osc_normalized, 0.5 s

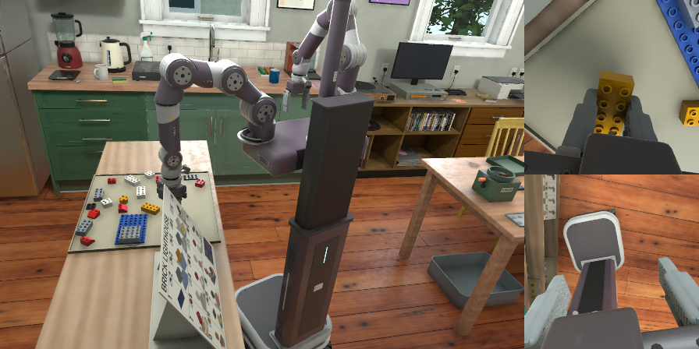R 303 -171 303, 0 0 -100, 0 -100 0, 94. L 83 498 75, 0 0 -100, 92 39 0, 30. Base. Camera -953 863 866, 71 -50 -50, -54 -84 8

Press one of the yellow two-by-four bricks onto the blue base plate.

[0.002, 0.001, 0.000, 0.000, 0.000, 0.000, -1.00, 0.298, 0.337, 0.044, -0.002, -0.016, 0.540, 0.56, 0.000, 0.000, 0.000]
